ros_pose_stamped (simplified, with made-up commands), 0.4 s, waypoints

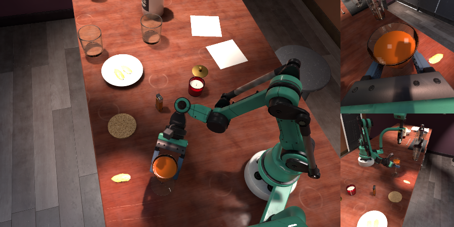R 264 182 104, -21 82 -53, 97 25 0, 53. Camera 162 415 810, 22 -48 -85, -86 -50 6
pose: {position: {x: 0.2640, y: 0.1815, z: 0.1040}, orientation: {x: -0.536, y: -0.690, z: -0.299, w: 0.383}}
gripper: {position: 0.0531}

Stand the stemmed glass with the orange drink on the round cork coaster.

pose: {position: {x: 0.2769, y: 0.1751, z: 0.1287}, orientation: {x: -0.538, y: -0.691, z: -0.297, w: 0.382}}
gripper: {position: 0.0492}
